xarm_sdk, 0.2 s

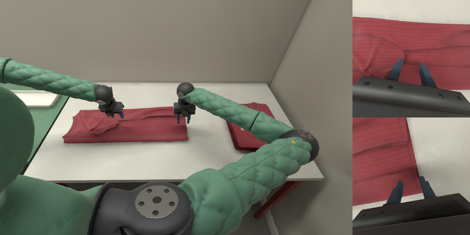R 689 -337 875, 0 0 -100, 3 -100 0, 44. L 708 28 897, 31 -6 -95, -14 -99 2, 44. Base. Camera -12 -269 1625, 70 -3 -72, -2 -100 2
right.set_servo_cartesian([689.5, -336.9, 875.1, -179.8, 0.0, 1.6])
right.set_gripper_position(336)
left.set_servo_cartesian([708.0, 27.8, 896.8, 179.0, -18.3, -7.6])
left.set_gripper_position(336)
base.move(0.0, 0.0, 0.0)

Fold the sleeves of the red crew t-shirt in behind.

right.set_servo_cartesian([674.5, -334.7, 872.3, -179.7, 0.1, 2.1])
left.set_servo_cartesian([723.3, -11.5, 900.5, 178.8, -15.8, -6.5])
base.move(0.1, -0.2, 0.0)
